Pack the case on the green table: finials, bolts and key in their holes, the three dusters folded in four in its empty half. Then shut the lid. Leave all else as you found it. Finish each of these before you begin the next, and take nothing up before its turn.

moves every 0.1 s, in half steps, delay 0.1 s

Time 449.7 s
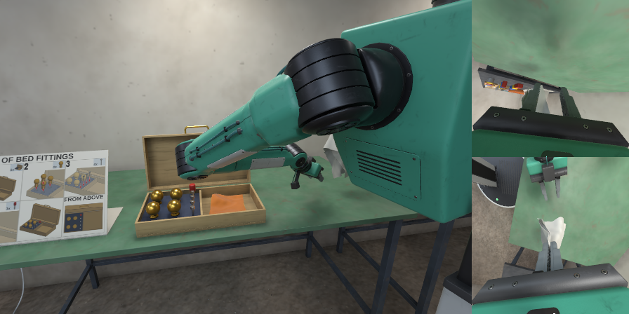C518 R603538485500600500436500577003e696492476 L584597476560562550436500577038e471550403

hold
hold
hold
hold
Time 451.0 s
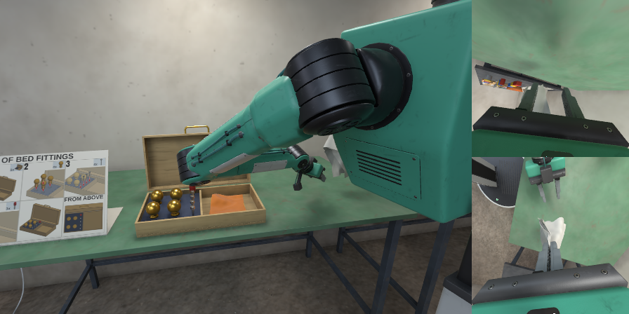C518 R603537486500600500436500577003e696492476 L587596477560558555432500574046e473556401

R501478497 L540496508515482486500
R499478498 L541494509516480485500
R498478497 L541494509516480485500
R498480497 L536494508515482486500
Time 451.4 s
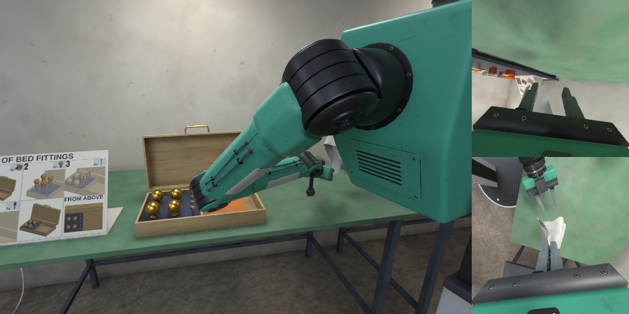C518 R603533486500600500436500577003e696490476 L595595479557545568423500564046e485573393

R498484497 L527496505512484490500
R498488497 L518496503510488494500
L510498501
hold
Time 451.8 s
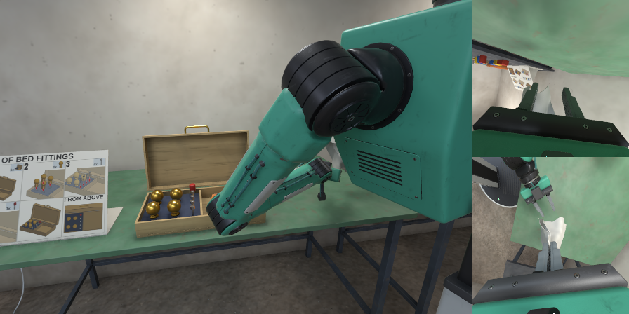C518 R603530485500600500436500577003e695490476 L600595480553538576418500558046e494583387

hold
R501498497
hold
hold
hold
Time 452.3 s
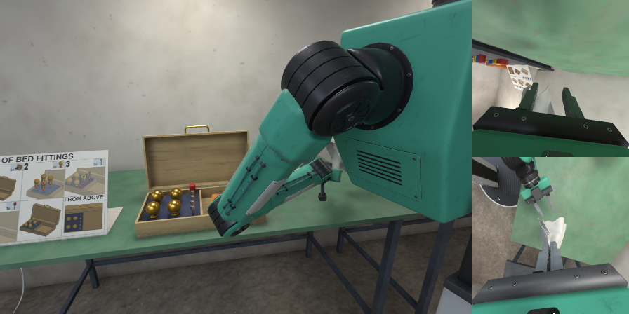C518 R604530485500600500436500577003e695490476 L600595480553538576418500558046e494583387

hold
hold
hold
hold
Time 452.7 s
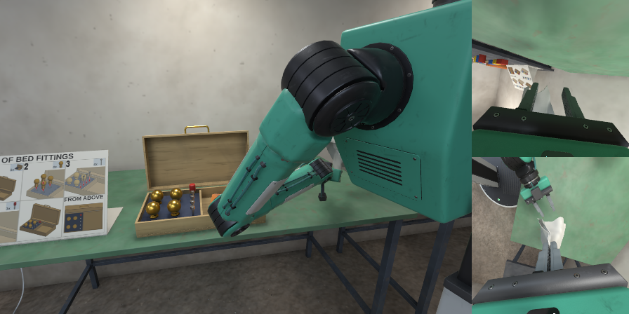C518 R604530486500600500436500577003e695490476 L600595480553538576418500558046e494583387

hold
hold
hold
hold
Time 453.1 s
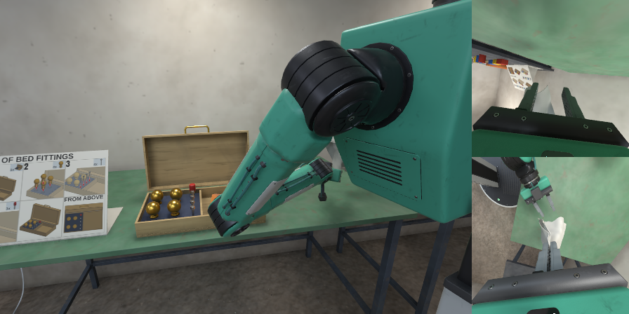C518 R604530486500600500436500577003e695490476 L600595480553538576418500558046e494583387

hold
hold
hold
hold
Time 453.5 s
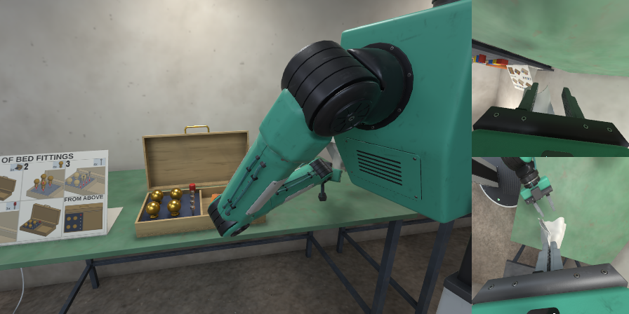C518 R604530486500600500436500577003e695490476 L600595480553538576418500558046e494583387

hold
hold
hold
hold
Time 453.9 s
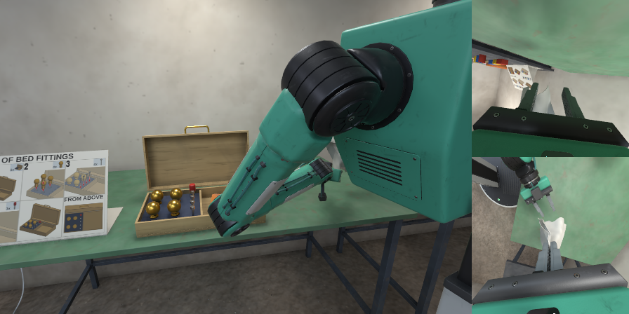C518 R604530486500600500436500577003e695490476 L600595480553538576418500558046e494583387

hold
L503498501
L506496506
L510496512
L513496518
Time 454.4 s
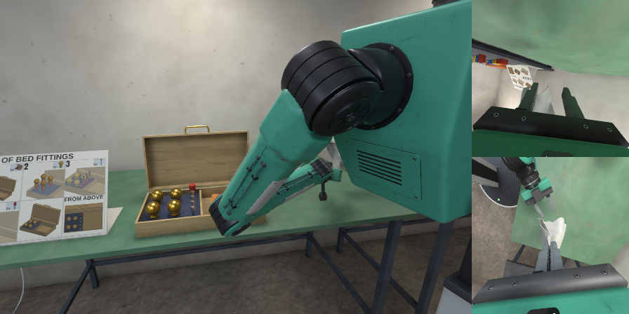C518 R604530485500600500436500577003e695490476 L601595482553538576418500558046e496582388

L516498521
L517498523
R498498497 L518496524499500498500
L518496524
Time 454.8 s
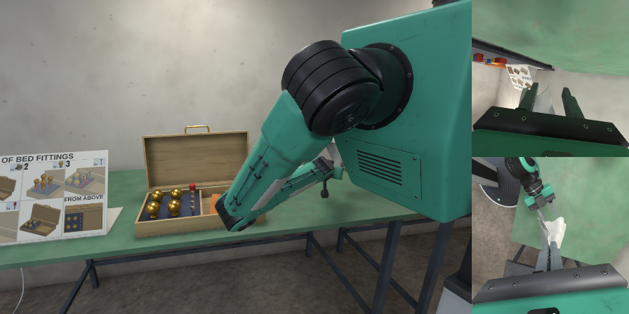C518 R604530486500600500436500577003e695490476 L605595487553538576418500558046e500582393

L517496523e516490525
L515496519e514490522
L511496514e512492516
L507498507e509494511
